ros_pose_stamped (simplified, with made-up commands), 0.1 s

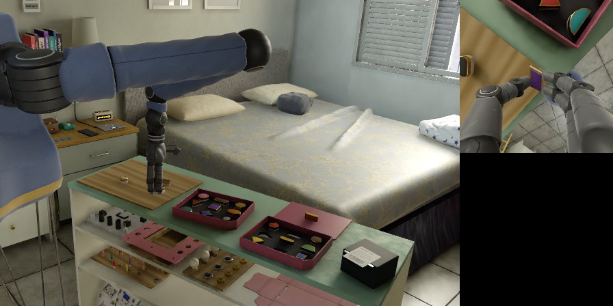R 587 -140 78, -1 -1 -100, -83 -55 2, 19, tips 0 -22 176, 15 19 178, -15 21 178. Base. Camera -597 -1173 798, 80 49 -35, 53 -84 5
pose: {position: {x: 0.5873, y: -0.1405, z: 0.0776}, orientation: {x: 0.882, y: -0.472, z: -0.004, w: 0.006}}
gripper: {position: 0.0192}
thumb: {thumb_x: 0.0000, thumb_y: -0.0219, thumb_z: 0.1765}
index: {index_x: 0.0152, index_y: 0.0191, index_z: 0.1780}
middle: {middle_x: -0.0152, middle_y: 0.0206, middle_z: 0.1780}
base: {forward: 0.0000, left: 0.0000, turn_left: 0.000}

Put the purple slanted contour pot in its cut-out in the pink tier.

pose: {position: {x: 0.5850, y: -0.1867, z: 0.0899}, orientation: {x: 0.867, y: -0.498, z: -0.010, w: 0.017}}
gripper: {position: 0.0043}
thumb: {thumb_x: 0.0000, thumb_y: -0.0123, thumb_z: 0.1725}
index: {index_x: 0.0152, index_y: 0.0102, index_z: 0.1752}
middle: {middle_x: -0.0152, middle_y: 0.0133, middle_z: 0.1753}
base: {forward: 0.0000, left: 0.0002, turn_left: 0.000}
